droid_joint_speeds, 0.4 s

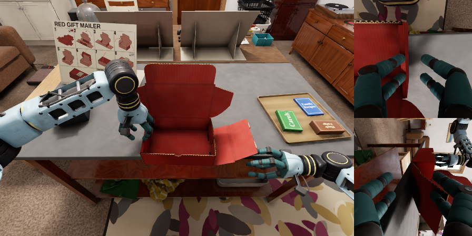R joints -20 63 -3 97 143 -71 -106, 366 -251 813, 14 97 -20, 3 20 98, 62, tips 19 -39 131, 19 39 131, -19 37 131, -19 -39 131. L joints 71 39 -70 105 78 -100 -29, 452 128 868, 0 -1 -100, 4 100 -1, 25, tips 19 20 131, 19 -20 131, -19 -21 131, -19 21 131. Torso joints 608. Base. Head 0 49. Camera 128 -1 1311, 66 0 -75, 0 -100 0

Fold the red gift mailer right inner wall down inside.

[0.61, 0.34, -0.40, 0.69, -0.39, 0.49, 0.85, 0.45, 0.000, 0.000, 0.000, 0.000, 0.000, 0.000, 0.000, 0.003, 0.000, 0.000, 0.000, 0.000, 0.00, 0.00, 0.00, 0.00, 0.00, 0.00, 0.00, 0.70, 0.000, 0.000, 0.000, 0.000, 0.000, 0.000, 0.000, 0.000, 0.000, 0.000, 0.000, 0.000, -0.001, 0.000, 0.000, 0.000, 0.00, 0.00]
